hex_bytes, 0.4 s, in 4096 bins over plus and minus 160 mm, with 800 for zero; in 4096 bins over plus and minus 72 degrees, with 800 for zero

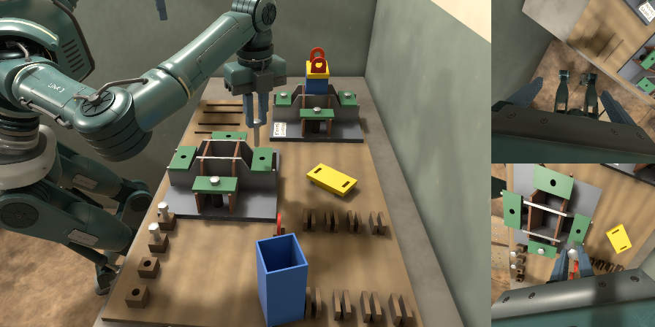R 3 353 619, -2 100 -1, 92 2 40, 18. L -248 222 1026, 0 100 0, 27 0 -96, 110. Base. Camera 549, -3 60 80, 100 5 0

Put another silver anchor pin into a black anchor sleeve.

8558A6965800800800FFF800800800800800800000800800800
